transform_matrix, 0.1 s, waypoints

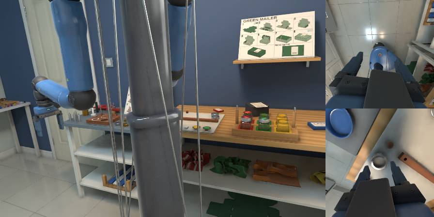R 547 -282 849, 0 0 -100, -2 -100 0, 61. L 345 375 946, 0 0 -100, 52 -86 0, 94. Base. Camera -803 215 1284, 91 -33 -26, -36 -93 -7
right matrix: 1.000 -0.022 0.003 0.547 -0.022 -1.000 0.002 -0.282 0.003 -0.002 -1.000 0.849; gripper: 0.061
left matrix: 0.857 0.515 0.001 0.345 0.515 -0.857 -0.001 0.375 0.000 0.001 -1.000 0.946; gripper: 0.094
base: 0.000 0.000 0.000

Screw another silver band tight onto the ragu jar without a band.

right matrix: 1.000 -0.022 0.004 0.552 -0.022 -1.000 0.002 -0.283 0.004 -0.002 -1.000 0.833
left matrix: 0.857 0.515 0.000 0.345 0.515 -0.857 -0.001 0.375 0.000 0.001 -1.000 0.945
